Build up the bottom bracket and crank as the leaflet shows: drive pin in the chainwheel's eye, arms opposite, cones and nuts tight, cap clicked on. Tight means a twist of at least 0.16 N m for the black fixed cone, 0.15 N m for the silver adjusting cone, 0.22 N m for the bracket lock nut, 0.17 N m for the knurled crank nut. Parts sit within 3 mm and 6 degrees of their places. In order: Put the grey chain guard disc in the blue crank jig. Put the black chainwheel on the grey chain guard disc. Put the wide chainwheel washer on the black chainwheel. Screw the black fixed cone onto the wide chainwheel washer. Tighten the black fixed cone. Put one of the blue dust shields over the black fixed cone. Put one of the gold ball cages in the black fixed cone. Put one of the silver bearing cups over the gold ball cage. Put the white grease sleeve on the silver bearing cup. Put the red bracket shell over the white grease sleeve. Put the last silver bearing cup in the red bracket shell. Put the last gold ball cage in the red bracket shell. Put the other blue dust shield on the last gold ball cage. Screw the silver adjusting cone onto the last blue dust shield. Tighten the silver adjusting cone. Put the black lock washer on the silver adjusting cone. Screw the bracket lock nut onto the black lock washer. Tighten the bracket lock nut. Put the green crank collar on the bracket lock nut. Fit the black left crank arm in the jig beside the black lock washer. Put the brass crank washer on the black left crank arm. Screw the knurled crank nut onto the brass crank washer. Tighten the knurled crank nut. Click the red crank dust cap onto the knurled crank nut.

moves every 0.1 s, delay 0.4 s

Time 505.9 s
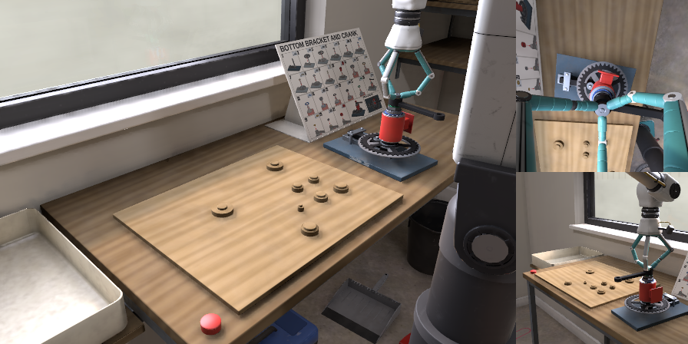C527 R590594524500600500523500403018t500486666i514508667m487508666e649481469

hold
Rt500513493
hold
hold
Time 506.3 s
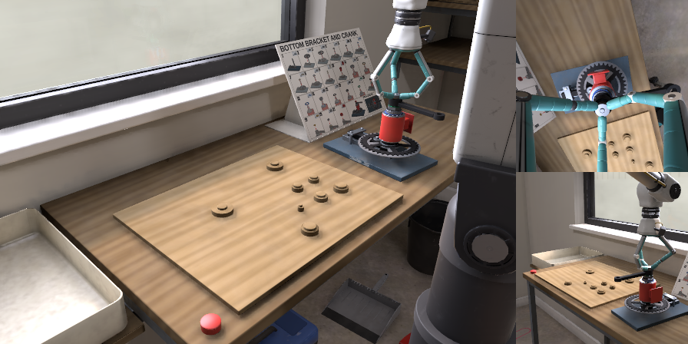C527 R590594524500600500492500400018t500486666i514508667m487508667e649481469

R500496498
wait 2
R500496498500507500500
R500496498500516500500t500514492i479491486m518488487
R500496498500535500500t500516491i477490484m520486485
R500496498501551500500i478490485m519487486
R500496498501563499500t500513494i480492488m517488489e498502502
R500496498500568499500e498503502
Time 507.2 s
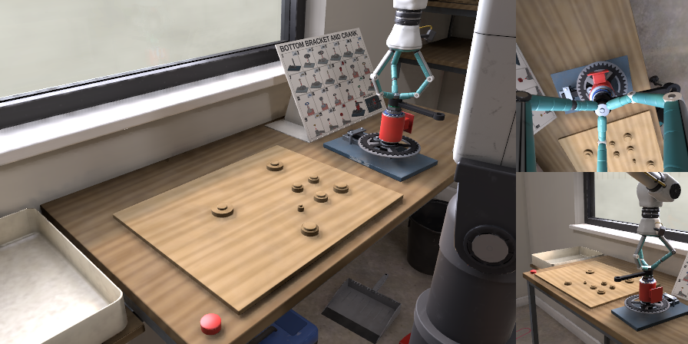C527 R590594524500600500491500400018t500486666i514507667m487508667e649481469

R499496498500569500500m517488488e498502502
R499496498500570500500t500513493i480492487e499501501
R499496498500570500500e499501501
R499496498500570500500t500514492i479491486m518488487
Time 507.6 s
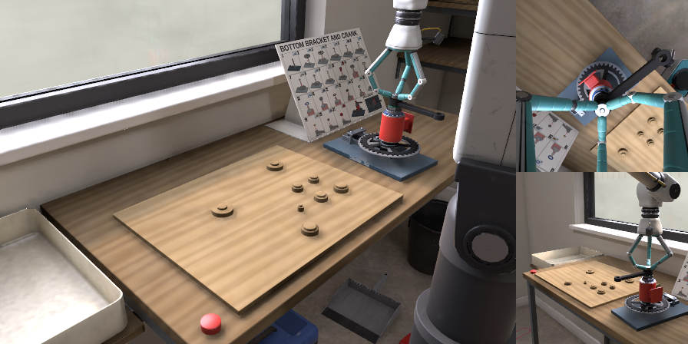C527 R590593524500600500437500422018t500486667i514508667m487508667e649480469

R499496498500570500500t500516491i477490484m520486485
R499496498500567500500t500519489i474489482m522485483
R499496498500548500500t500519488i473488481m523484482
R499496498500527500500
